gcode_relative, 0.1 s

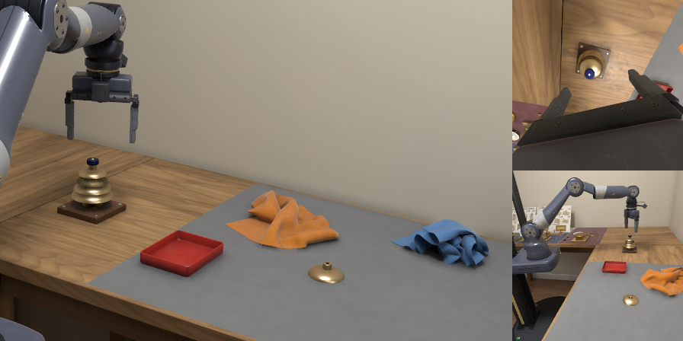R 683 53 968, 0 0 -100, 30 -95 0, 110. Base. Camera -688 -541 1403, 93 19 -31, 22 -97 8

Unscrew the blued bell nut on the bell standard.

G91 G1 X-0.2 Y0.8 Z-0.9 A0.0 B0.0 C0.0 S70.0
